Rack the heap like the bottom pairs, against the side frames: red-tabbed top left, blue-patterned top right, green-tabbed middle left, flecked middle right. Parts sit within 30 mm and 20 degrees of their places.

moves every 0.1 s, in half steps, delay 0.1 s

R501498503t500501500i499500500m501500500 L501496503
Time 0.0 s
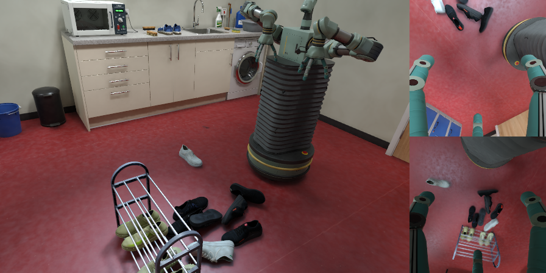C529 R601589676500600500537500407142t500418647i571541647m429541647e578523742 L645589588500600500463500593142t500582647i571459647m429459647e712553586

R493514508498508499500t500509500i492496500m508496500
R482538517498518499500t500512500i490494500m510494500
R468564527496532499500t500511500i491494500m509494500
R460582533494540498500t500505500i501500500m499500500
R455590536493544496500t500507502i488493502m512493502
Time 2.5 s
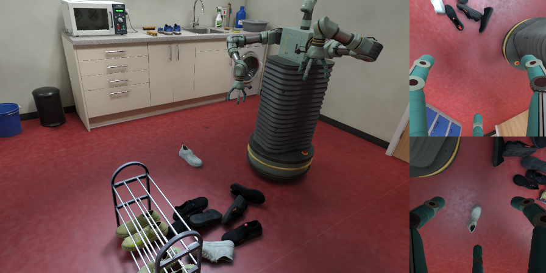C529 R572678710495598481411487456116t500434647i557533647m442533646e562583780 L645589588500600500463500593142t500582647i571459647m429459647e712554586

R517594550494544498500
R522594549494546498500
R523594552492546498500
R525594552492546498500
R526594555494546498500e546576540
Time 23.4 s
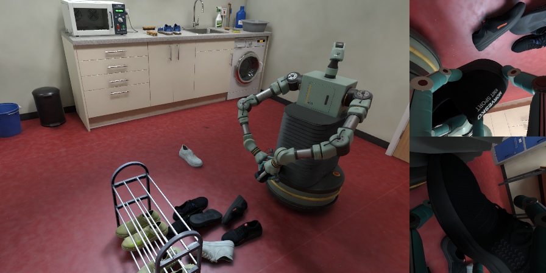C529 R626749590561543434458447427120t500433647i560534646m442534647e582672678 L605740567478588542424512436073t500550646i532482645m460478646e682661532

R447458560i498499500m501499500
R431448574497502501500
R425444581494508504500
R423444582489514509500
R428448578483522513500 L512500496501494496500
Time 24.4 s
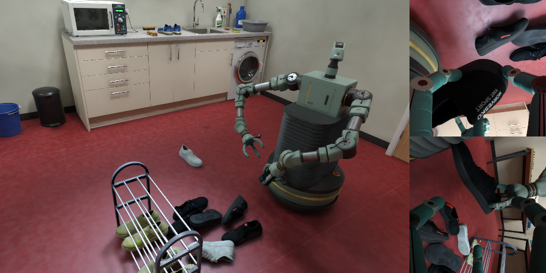C529 R599731617536538415452429448117t500434647i558533646m443533646e583658714 L612743562476588540437517424073t500550646i532481645m460479646e688662528

R449466553474534523500 L570520460509456486500
R449466553474536523500 L572522460509456486500
R450466551474536523500 L570522460509456486500
R450464551475536524500 L571522462509456486500m544526477
R448466550475534524500 L569520462509456486500
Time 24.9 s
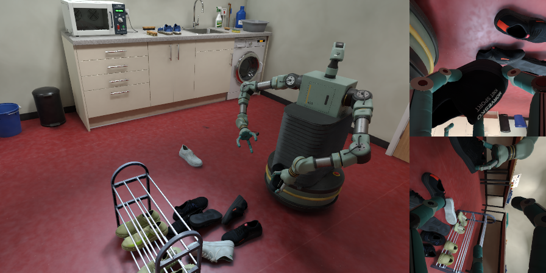C529 R588724628508524403455414475117t500434647i558533646m443533646e594659731 L627748554472589536467526409073t500550646i532481645m460479646e704664521

R448466550475534524500 L569520462509456486500e563502483
R448466550474536523500 L569522462508456488500
R450466551474536523500 L569520462508456488500
R450468551476536522500 L569522462508456488500
R450468549476534522500 L569520462509456486500i465515484m544526476
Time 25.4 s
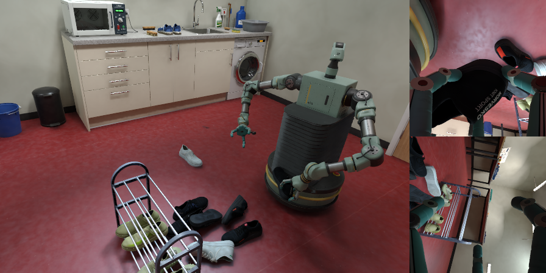C529 R575716639480505402467406502117t500434647i558533646m443533646e601659739 L641754545470590531501533405073t500550646i532481645m460479646e718665518

R454470544479532520500 L569522462508456488500
R460474538479528518500 L569522462508456488500
R472480529486520512500 L569522462508456488500
R486488517491512508500 L570522460509456486500
R496492507 L569520462508456488500
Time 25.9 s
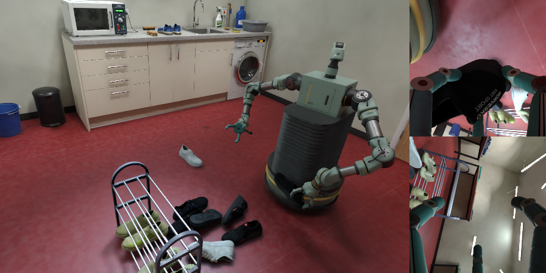C529 R566711647461488409482404520117t500434647i558533646m443533646e606663742 L656759537469592525535536413073t500550646i532481645m460479646e731666517

L567520461508456488500
L569522462508456488500
L568520459508456488500e541496503
L567522461508456488500
L565520462506458487500
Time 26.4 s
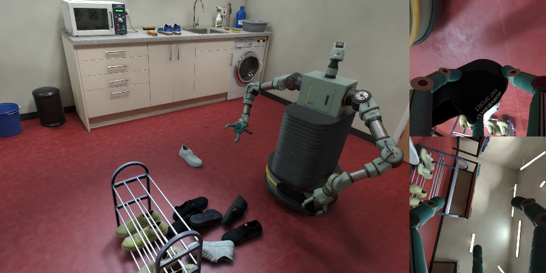C529 R566710648460487409483404521117t500434647i558533646m443533646e607663742 L670764528471593521564535432073t500550646i532481645m460479646e742667518

L561520467506462489500m545527475
L554514471505466491500
L540510480504474493500
hold
Li465515485
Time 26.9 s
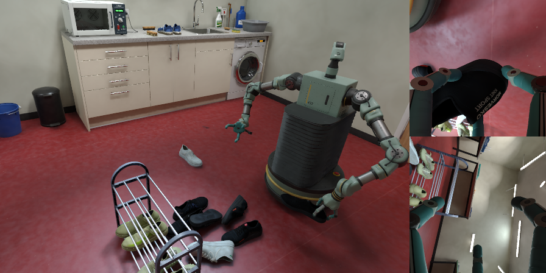C529 R566710648460487409483404521117t500434647i558533646m443533646e607663742 L682769521474595517582531451073t500550646i532481645m460479646e749666519

hold
L502496501501500503500
hold
hold
L500496500
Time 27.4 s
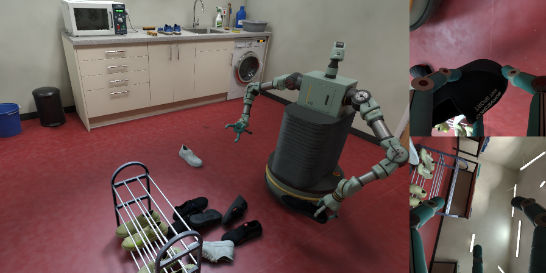C529 R566710648460487409483404521117t500434647i558533646m443533646e607663742 L682769521474595517582531453073t500550646i533481646m460479646e750666519

hold
B499498501
B498494502
B497490503
B496485503
Lt499468492i466514485m546527474 B495481504
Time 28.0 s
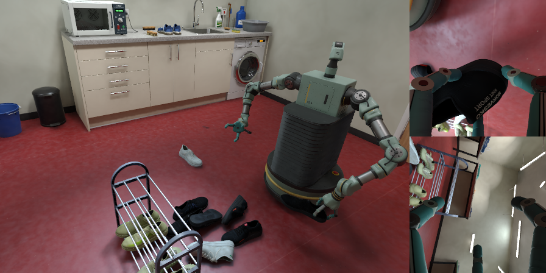C529 R565710649461487409483404521117t500434647i558533646m443533646e605663743 L682769523473595517583531453073t500550646i533481646m460479646e750666521

B494477506
B493473507
B492469508
B491465509
B490461510
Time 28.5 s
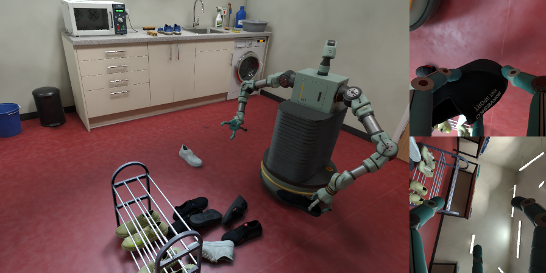C529 R558710659463487408482404521117t500434647i558533646m443533646e597663752 L678769535473595516584531455073t500550646i533481646m460478646e746666533

B488457511
B487454512
B487451513
B487447513
B486444514
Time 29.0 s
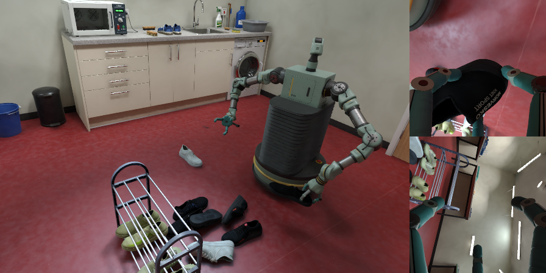C529 R546710674467487407481404520117t500434647i558533646m443533646e582663769 L671769556472595515586531459073t500550646i533481646m460478646e740666556

B484441515
B484439516
Lm547527473 B483436516
B483434517
B482431518
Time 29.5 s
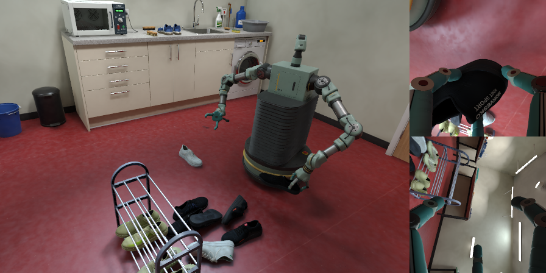C529 R527710696473487405480404519117t500434647i558533646m443533646e555663795 L659769586471595513588531464073t500550646i533481646m461478646e726666593

B482430518
B481428518
B481427518
B481425519
B481425519
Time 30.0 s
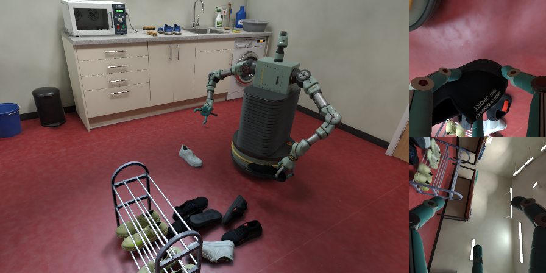C529 R507710716478487403479404518117t500434647i558533646m443533646e532663814 L646769614471595511590531470073t500550646i533481646m461478646e714666621

B481424520
B480424520
Lt499469493i466513486 B480423520
B480423519
B481424519
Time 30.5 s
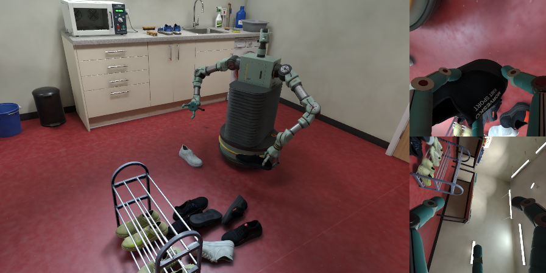C529 R483710737485487402478404516117t500434647i558533646m443533646e501663837 L628769646470595509592531476073t500550646i533481646m461478646e696666658

B481425519
B481425519
B481426519
B481428519
B481429518
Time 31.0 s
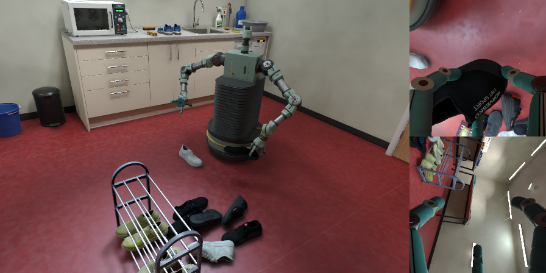C529 R457710757492487401477404514117t500434647i558533646m443533646e468663857 L609769676470595507593531482073t500549646i533481646m461478646e675666693

B482431518
B483433517
B483435517
B484437516
B484440515
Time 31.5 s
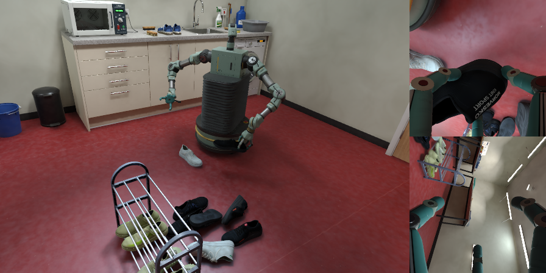C529 R433710773499487401476404513117t500434647i558533646m443533646e437663874 L590769702469595505594531488073t500549646i533481646m461478646e655666723

B485443514
B486446514
B487449513
Lt499469493i465512486m545529473 B487453512
B488456511
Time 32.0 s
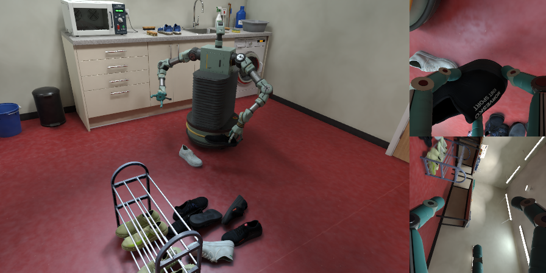C529 R412711785503487401475404512117t500434647i558533646m443533646e411663887 L572769722469595504595531493073t500549646i533481646m461478646e636666747

B489460511
B491464510
B492468508
B492471507
B493475506
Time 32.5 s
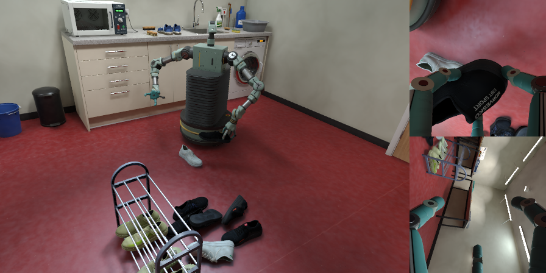C529 R398711793507487401475404511117t500434647i558533646m443533646e392663894 L561769735469595503595531497073t500549646i533481646m461478646e622666763

B494479506
B496484504
B497488503
B498493502
B499496501
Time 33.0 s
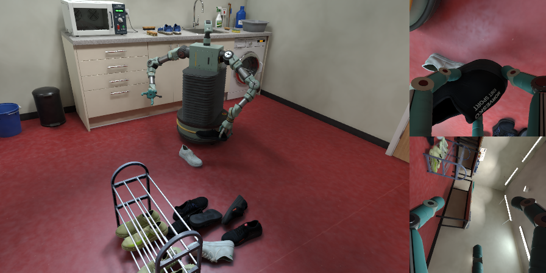C529 R392711796509487401475404510117t500434647i558533646m443533646e383663898 L555769741469595502595531498073t500549646i533481646m461478646e615666771

B501491502
B503477506
B506462511
B507452513
B507451513
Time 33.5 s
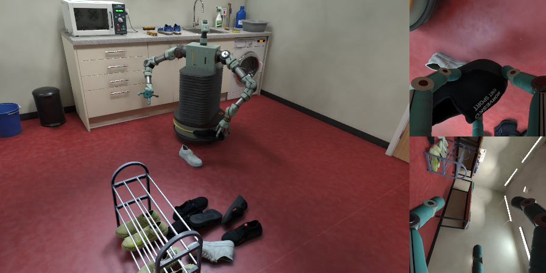C529 R382710796511487401475404510117t500434647i558533646m443533646e374663898 L547769744469595501595531500073t500549646i533481646m461478646e608666775

B505459511
Lt499470493i466511486m545528474 B504474507
hold
hold
B500501500
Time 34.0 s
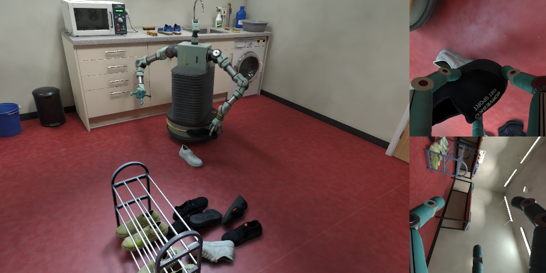C529 R369711795513487402474404509117t500434647i558533646m443533646e355663896 L534769747469595501595531503073t500549646i533481646m461478646e593666781

B500498501
B500496501
B500495501
B501494501
B501493502
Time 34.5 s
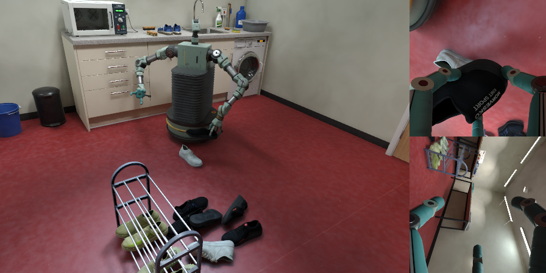C529 R368710795514487402474404509117t500434647i558533646m443533646e354663896 L534769748469595500595531503073t500549646i533481646m461478646e593666782

R500498500 B501493502
B501492502
B501492502
B501491502
B501491503
